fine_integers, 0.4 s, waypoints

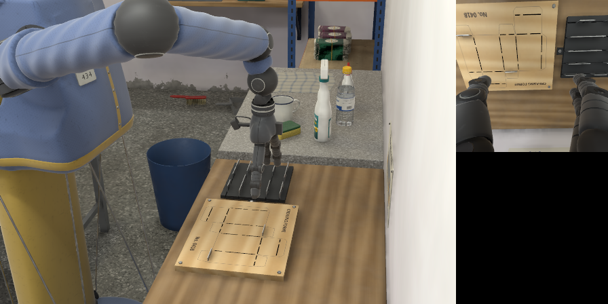R 663 -33 150, 0 0 -100, -7 100 0, 152, tips 0 -92 177, 15 90 178, -15 90 178. Base. Camera 1135 -1424 936, -34 83 -44, 93 36 -4
66341,-3300,15016,-1163,31359,-25,15230,0,-9181,17669,1517,9018,17821,-1517,9018,17821,0,0,0

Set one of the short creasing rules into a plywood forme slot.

56636,9920,15043,-2013,31369,5,15230,0,-9174,17672,1517,9011,17824,-1517,9011,17824,1,1,-1
